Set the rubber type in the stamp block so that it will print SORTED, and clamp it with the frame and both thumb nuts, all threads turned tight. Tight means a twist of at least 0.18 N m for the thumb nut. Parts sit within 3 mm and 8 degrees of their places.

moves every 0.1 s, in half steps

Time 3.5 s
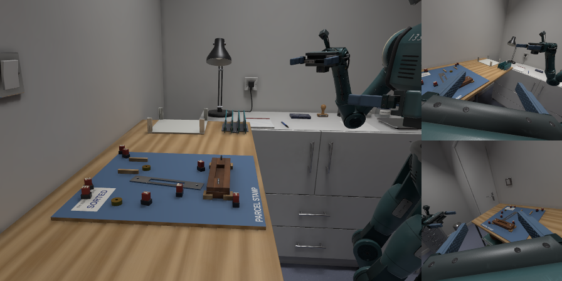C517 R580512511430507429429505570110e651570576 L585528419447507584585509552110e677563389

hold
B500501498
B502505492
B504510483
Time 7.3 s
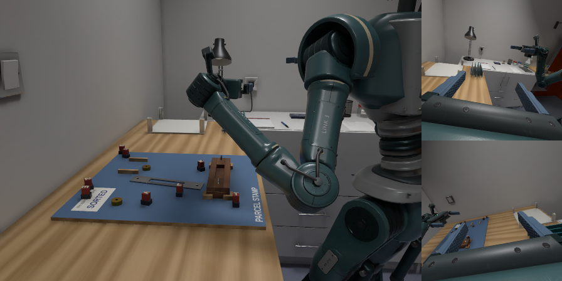C517 R571512537400507498498505600110e668570533 L515528476533507594594498467110e549565387

L528498544490520484500e459508531
L534496546490522486500e455506536
L538496547486520485500e453504538
L541496549481522486500e449502541
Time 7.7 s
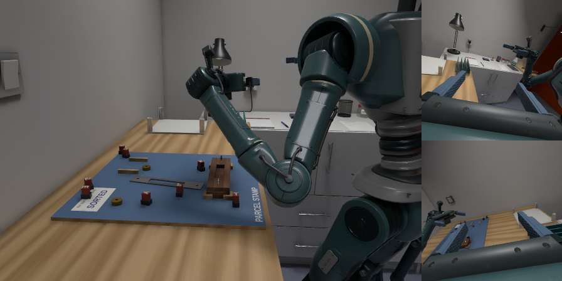C517 R571512537400507498498505600110e668570533 L522527485546510588588487455110e539566395

L546498548478522489500e446496544
L546498546476522490500e444492545
L548500542471520491500e441486547
L548502540466518494500e441480549
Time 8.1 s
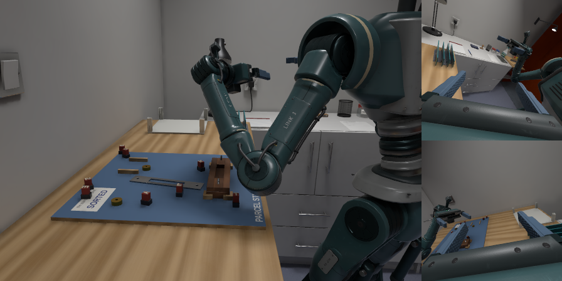C517 R571512537400507498498505600110e668570533 L534526496563522575577468445110e526564406

L548506534463514497500e441474547
L545512529460510500500e442468545
L540516525457506503500e443460543
L533520521454500507500e445452541
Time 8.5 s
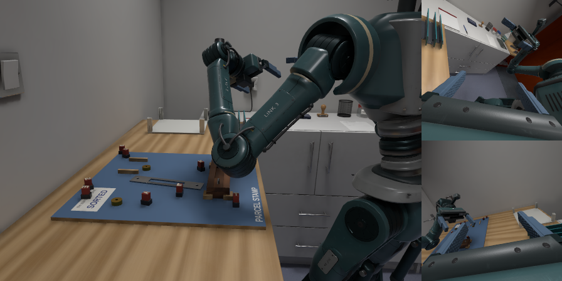C517 R571512537400507498498505600110e668570533 L544529503569543559572452451110e513557416

L522524515453494510500e446448538
L513528511453488515500
L503532505453482517500
L490532499452474519500e459432518
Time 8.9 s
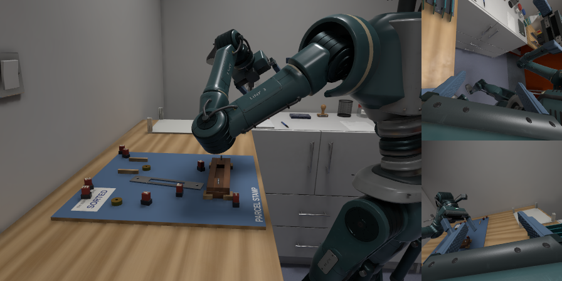C517 R571512537400507498498505600110e668570533 L547535506558568544581447476110e502545424

L478532495454466521500e461426511
L468532490457460522500e467430504
L458530487462456522500e475434500
L451526483466450523500e479434493
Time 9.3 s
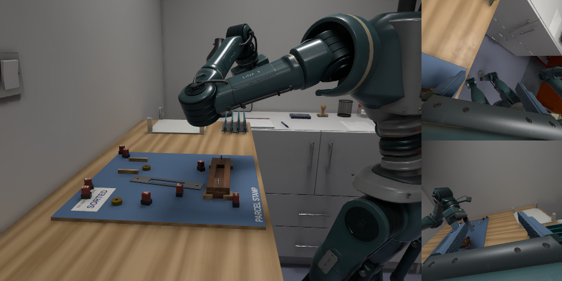C517 R571512537400507498498505600110e668570533 L540542504533589532590460518110e495530426

L448524478468446521500e484438491
L450520472473446521500e488446490
L453518470476444518500e492452487
L455516469478444516500e495456490
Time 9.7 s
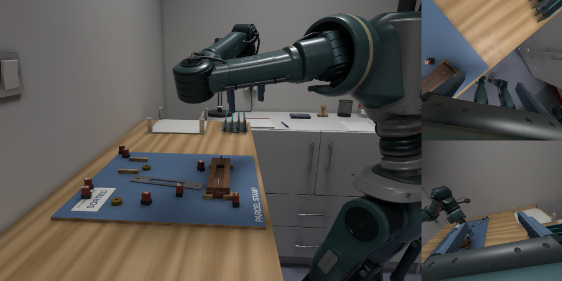C517 R571512537400507498498505600110e668570533 L529547498506598520577482561110e492517423

L461514469483446515500e497460491
L466514468484446516500e497468495
L468512467487446515500e499470496
L471510466489448513500e500468492
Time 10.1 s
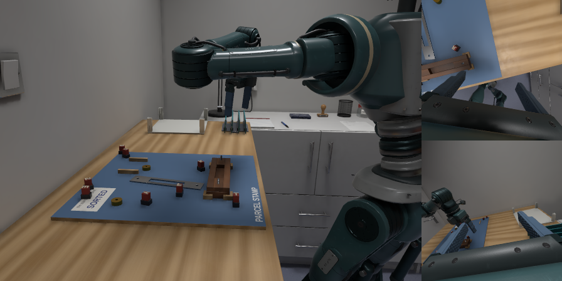C517 R571512537400507498498505600110e668570534 L520550491488599508546498589110e492509421

L471508466491450514500e500472492
L473506466493452515500e500478492
Re505498497 L475506467495454515500e501480490
L475506467495456515500e504480489
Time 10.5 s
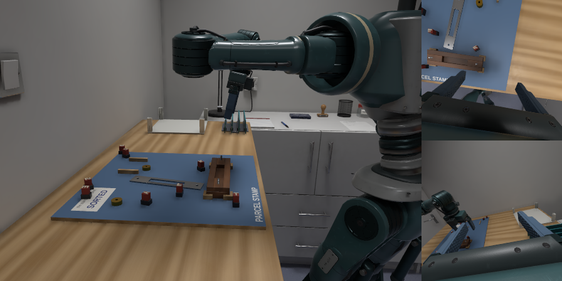C517 R571512537400507498498505600110e669570533 L515551485478598498514505599110e492504419

L477504468498458514500e504484487
L480502471500460515500e504484489
L481502473498464512500e502488488
L483502474498468512500e502492492
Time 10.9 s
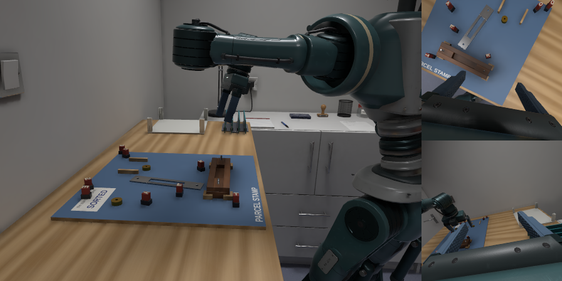C517 R571512537400507498498505600110e668570533 L509552477469594488479506598110e493501416

L486502477501472511500e504492493
L488500479501474511500e502490488
L489500482501478509500e503494490
L492502485500482506500e502498494
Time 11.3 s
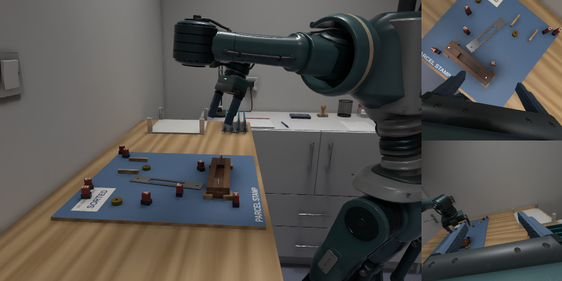C517 R571512537400507498498505600110e668570533 L506552472465592482459502591110e493499414

L493502487500484506500e501496496
L494500492501488504500e501496496
L497500495501492503500e502498501
L499500496499496502500
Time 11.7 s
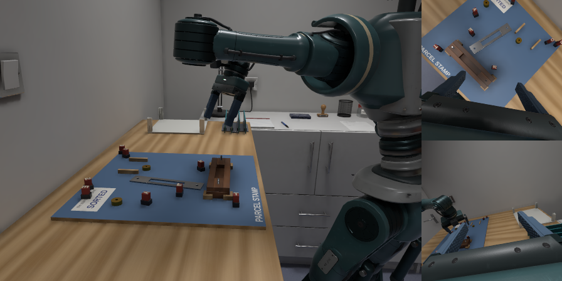C517 R571512537400507498498505600110e668570533 L505552470464591479451500587110e494498413

hold
L500500500500500500500
hold
hold
L480506490500500500496
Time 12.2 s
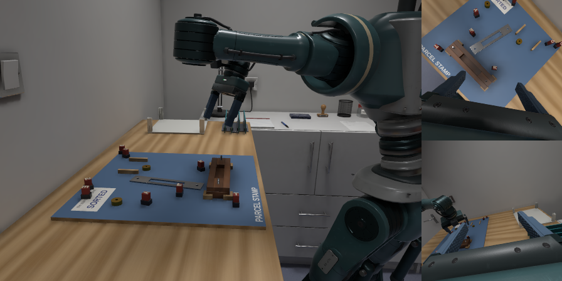C517 R571512537400507498498505600110e668570533 L504552470463591479450500587110e494498413

L456512480500500500486
L430518470
L409522461502500501489
L401524454
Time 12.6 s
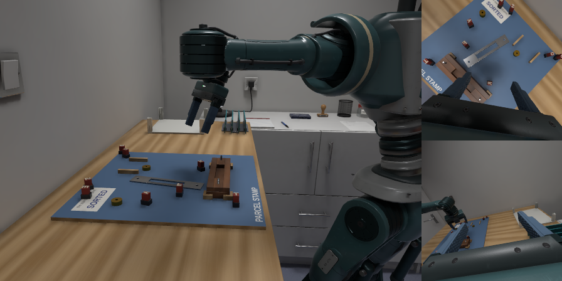C517 R571512537400507498498505600110e668570533 L490556464464591479450500587088e498504401

L399524454499500502490
L401524456499500502500
L401524456502500501490
L401524456e517514478
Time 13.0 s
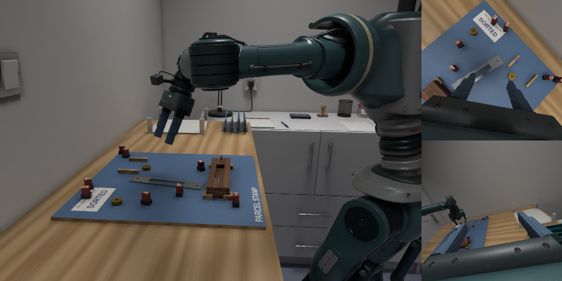C517 R571512537400507498498505600110e668570533 L466562452464591479450500586069e503508392

L401522456501500503490e507510490
L400522458e503504499
L404524459499500502495
L422518469
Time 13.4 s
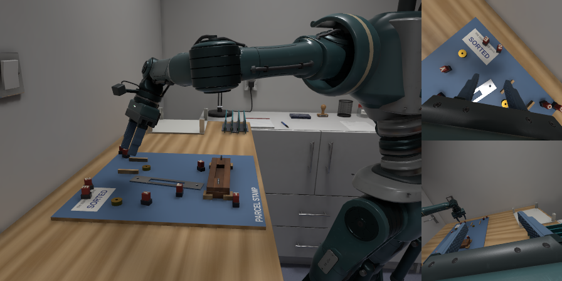C517 R571512537400507498498505600110e668570533 L444568443464591478449501586055e503509391

L444512478
L471506491502502501500
hold
hold
hold
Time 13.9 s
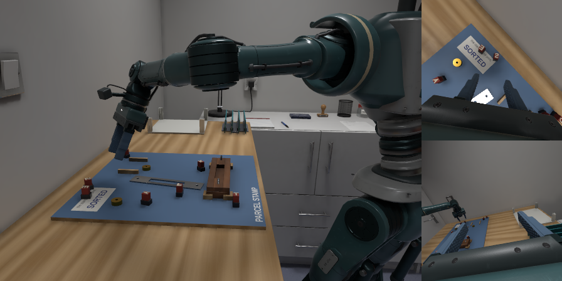C517 R571512537400507498498505600110e668570533 L439569441463591479450500587055e503508392

hold
L498500499505494504497
L494498498509488505494
L490498497515480507500
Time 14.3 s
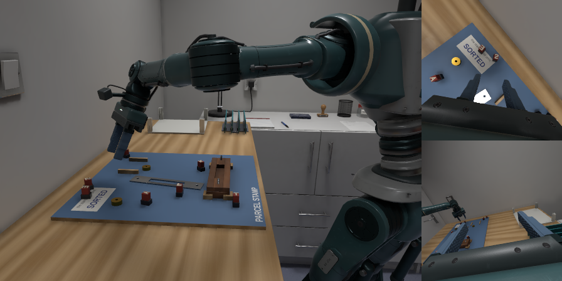C517 R571512537400507498498505600110e668570533 L438568441462591481445494583049e503508391

L489498496520474508496
L489498495522472509500
L487496494522472509496
L487496496520472508500
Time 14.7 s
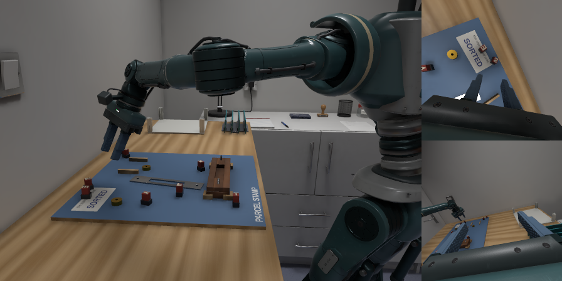C517 R571512537400507498498505600110e668570533 L436568440459591488430477567041e505510389

L487498496522472509496
L487498496523472507500
L489498495523472507495e509516490
L489498496523474507500
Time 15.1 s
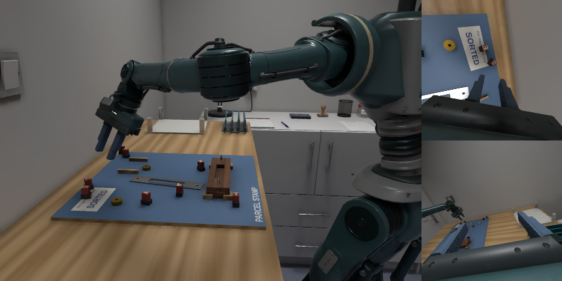C517 R571512537400507498498505600110e668570533 L433568439457590494420464548032e507512386

L487498496523474505497
L487498494524472503500
L489498496525474501500
L489502496524474497500
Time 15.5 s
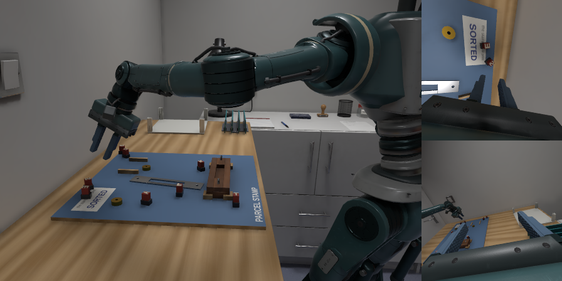C517 R571512537400507498498505600110e668570533 L430567438455589503413455520029e509514384

L487504496525476493500
L489506496526476489500
L489506496526476489500
L489506496524476489500
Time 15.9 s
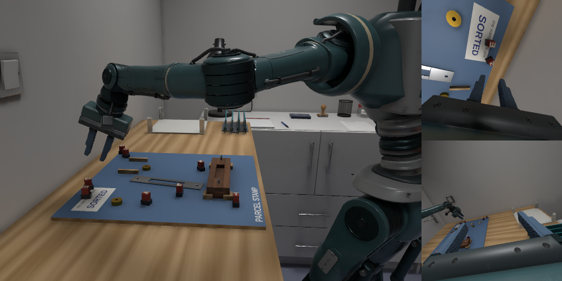C517 R571512537400507498498505600110e668570533 L427569437460591513408461495029e509514384

L489506496525476487500
L489506496525476487500
L489506496525476487500
L489506496524476484500
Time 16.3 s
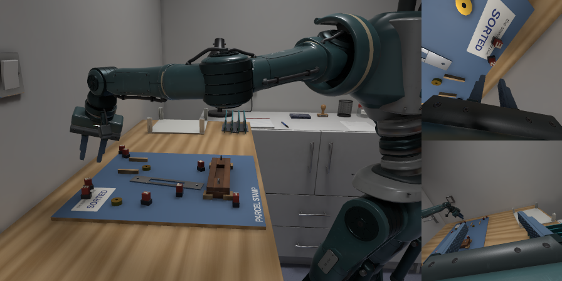C517 R571512537400507498498505600110e668570533 L425570436467591524408474471029e508514385

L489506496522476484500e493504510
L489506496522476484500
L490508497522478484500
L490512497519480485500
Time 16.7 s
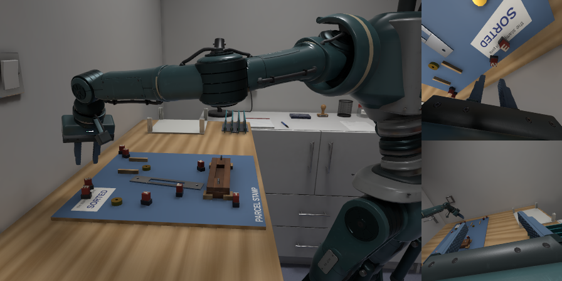C517 R571512537400507498498505600110e668570533 L423572435474590534413493452029e506514387

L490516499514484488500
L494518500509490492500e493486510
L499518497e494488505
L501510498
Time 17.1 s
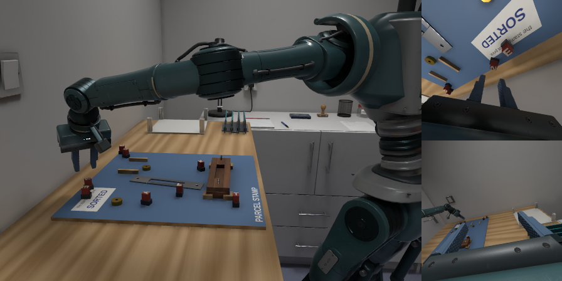C517 R571512537400507498498505600110e668570533 L422576435476590537416500446029e504511390

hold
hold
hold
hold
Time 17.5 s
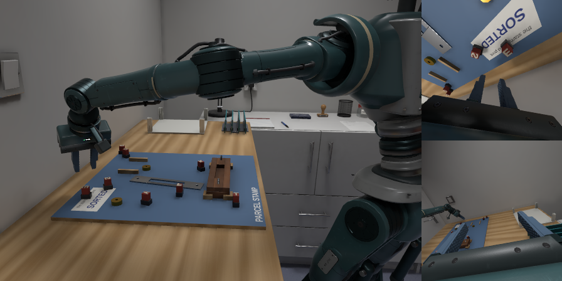C517 R571512537400507498498505600110e668570534 L421576435476590537416500446029e504511390

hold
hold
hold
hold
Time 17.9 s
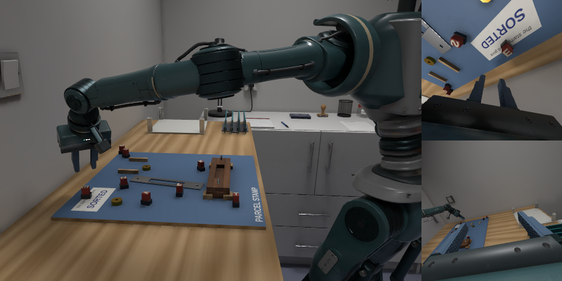C517 R571512537400507498498505600110e668570534 L422576435476590537416500446029e504511390

hold
L516500503496502501500
L532496504491506503500
L553494504488512505500
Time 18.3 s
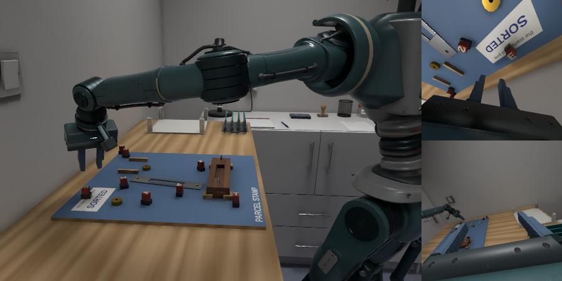C517 R571512537400507498498505600110e668570534 L426575436475591534414496449029e506513387

L570496505488516505500
L575506507496520499500
L569514507504520493500e534524471
L551514505507516492500e525520481
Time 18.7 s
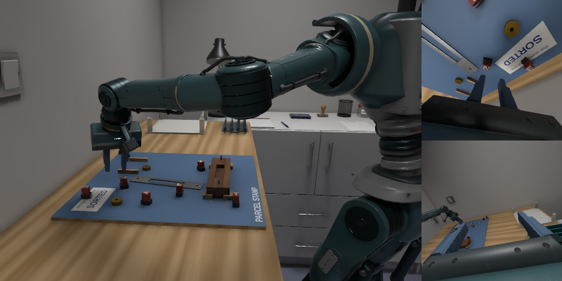C517 R571512537400507498498505600110e668570533 L442577437482592535408496462029e515517378

L530510505506512495500
L516506503503506497500
hold
hold
hold
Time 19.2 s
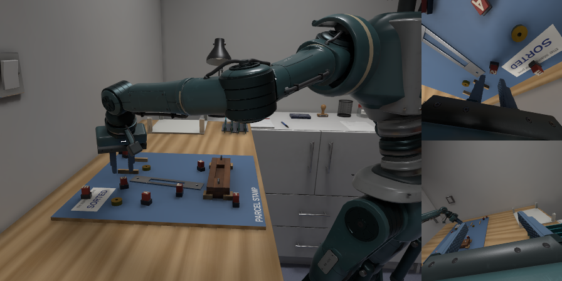C517 R571512537400507498498505600110e668570534 L445578437485591538406499465029e517518377

L498504499500496500500
L498510499500494500500
L500518500500494500500
L500522500500492500500
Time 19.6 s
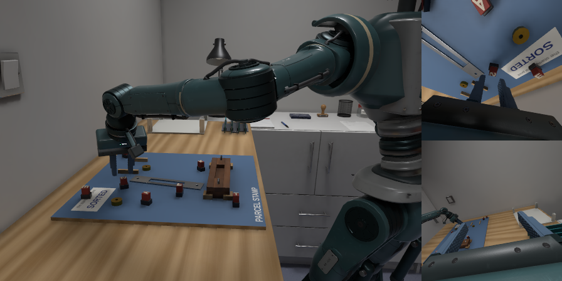C517 R571512537400507498498505600110e668570534 L445580437483591537408499462029e516518377

L500524500
L500522500
L500516500
L500508500
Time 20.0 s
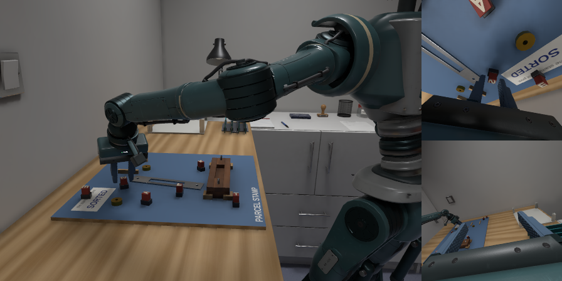C517 R571512537400507498498505600110e668570534 L445585437483591537409499460029e516518377

L500504500
hold
L499500502
L499498502500500500482
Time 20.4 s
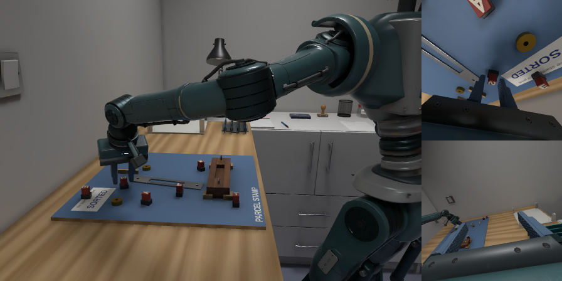C517 R571512537400507498498505600110e668570534 L445585437483591537408499460029e516518377

L500500500
hold
hold
hold
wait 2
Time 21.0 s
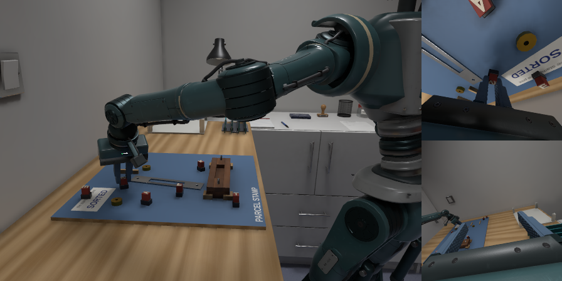C517 R571512537400507498498505600110e668570534 L445585438483591537408499460015e516518377

hold
L500488500
L500474500
L502458501e506504495
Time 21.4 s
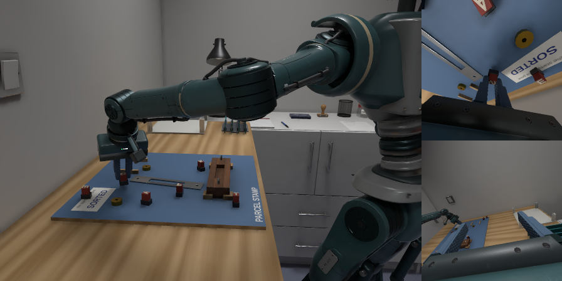C517 R571512537400507498498505600110e668570534 L445582437483591537408499460015e516517377

L502448501499502502500e508504494
L506456502496510505500e506502495
L513472504493518508500
L517486505489524513500
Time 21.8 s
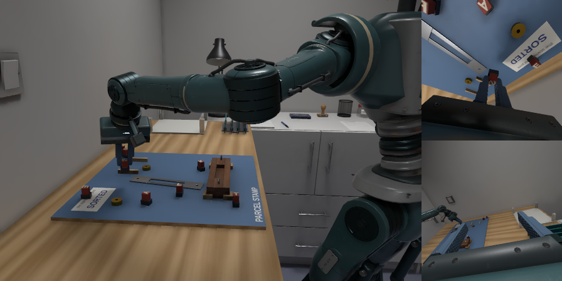C517 R571512537400507498498505600110e668570533 L447573438481592535405493469015e518518375

L519492506487530515500
L521494507487532515500
L522496505486530517500
L523496505486530517500
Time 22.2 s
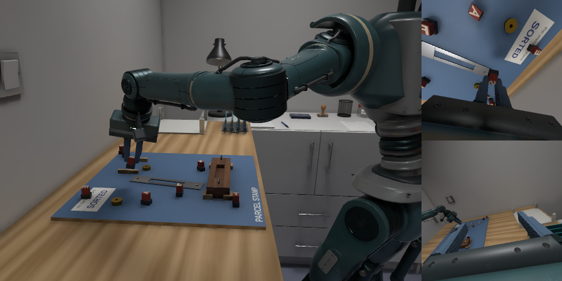C517 R571512537400507498498505600110e668570533 L451572439478592531402480490015e520517373

L523496507485532514500
L521494507485532514500e506498495
L521496507486530512500e508502494
L521496507486530512500e506498495
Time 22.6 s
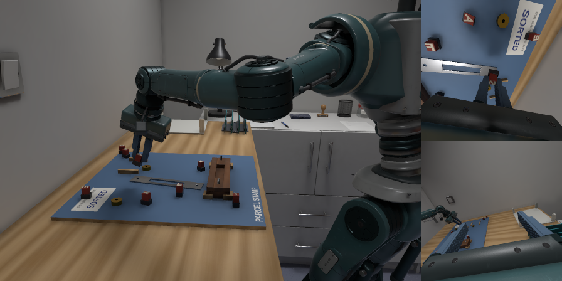C517 R571512537400507498498505600110e668570533 L456571441475593527406470516015e522517372

L521496507486530512500e506498495
L521494507484532512500
L521494507484532512500
L521496507484530512500
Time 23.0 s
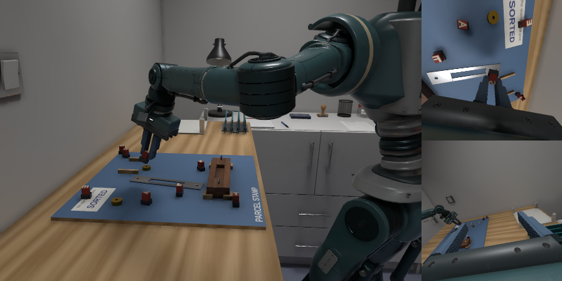C517 R571512537400507498498505600110e668570533 L461569442471593521418464545015e523515371

L521496507484530512500
L521494507484532512500
L521494507484532512500
L522496505482530509500
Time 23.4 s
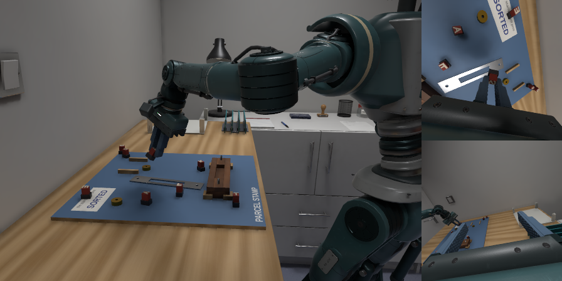C517 R571512537400507498498505600110e668570533 L466568444467593517435465568015e523513370

L521496507482530509500e497498503
L521496507482532509500e497496503
L521496507481532509500e498496499
L521494507481530509500
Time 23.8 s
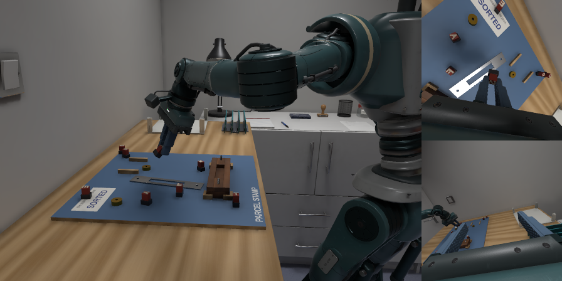C517 R571512537400507498498505600110e668570533 L470567445464593512453471584015e523512370

L521494507481530509500
L521496507481530507500
L523496507481532507500
L521496507480532504500
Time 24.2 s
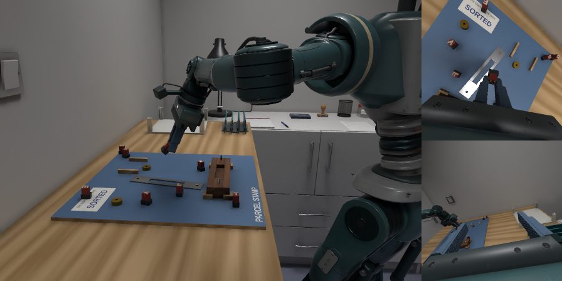C517 R571512537400507498498505600110e668570533 L475566446461592507480484597015e522510371

L521498507479530502500
L521502507480528498500
L521504507481530494500
L521504507480530492500
